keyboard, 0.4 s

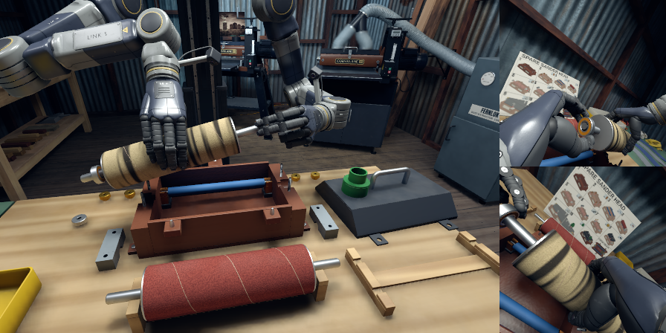R -140 226 463, -3 100 -1, 24 -1 -97, 65, tips 14 8 124, 22 87 125, 5 88 125, -12 89 122, -27 86 109. L 24 185 497, -96 21 -20, -11 37 92, 29, tips 15 -23 124, 24 -67 126, 6 -67 126, -10 -40 66, -22 -39 59. Base. Camera 397, 0 48 88, 100 0 0

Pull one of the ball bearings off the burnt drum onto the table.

R> x15 little -1 -1 0 L> x17 thumb 2 -16 -6 index -1 8 -2 middle -1 7 -3 ring 0 0 -4 little 1 0 -2
